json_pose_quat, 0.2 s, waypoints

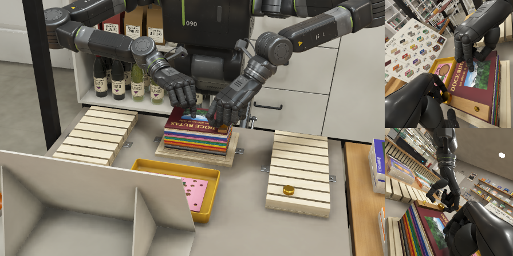R 500 61 884, 36 44 -83, 52 64 56, 0, tips 21 44 80, 17 48 124, 6 43 74, -10 40 66, -23 39 60. L 528 158 883, 3 -3 -100, -72 69 -4, 21, tips 17 -23 106, 16 -75 109, 6 -43 74, -10 -41 66, -21 -39 60. Camera 1547 304 1531, -82 -19 -54, -24 97 2
{"right": {"position": [0.500, 0.061, 0.884], "rotation": [0.100, 0.323, 0.899, 0.278], "gripper": 0.000, "thumb": [0.021, 0.044, 0.080], "index": [0.017, 0.048, 0.124], "middle": [0.006, 0.043, 0.074], "ring": [-0.010, 0.040, 0.066], "little": [-0.023, 0.039, 0.060]}, "left": {"position": [0.528, 0.158, 0.883], "rotation": [0.008, -0.392, 0.920, -0.018], "gripper": 0.021, "thumb": [0.017, -0.023, 0.106], "index": [0.016, -0.075, 0.109], "middle": [0.006, -0.043, 0.074], "ring": [-0.010, -0.041, 0.066], "little": [-0.021, -0.039, 0.060]}}

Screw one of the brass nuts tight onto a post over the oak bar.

{"right": {"position": [0.500, 0.060, 0.861], "rotation": [0.093, 0.329, 0.903, 0.261], "thumb": [0.021, 0.044, 0.081], "index": [0.022, 0.030, 0.116], "middle": [0.006, 0.044, 0.074], "ring": [-0.010, 0.040, 0.067]}, "left": {"position": [0.526, 0.135, 0.882], "rotation": [0.003, -0.393, 0.920, 0.001], "gripper": 0.018, "thumb": [0.016, -0.023, 0.107], "index": [0.017, -0.069, 0.107], "ring": [-0.010, -0.041, 0.064]}}
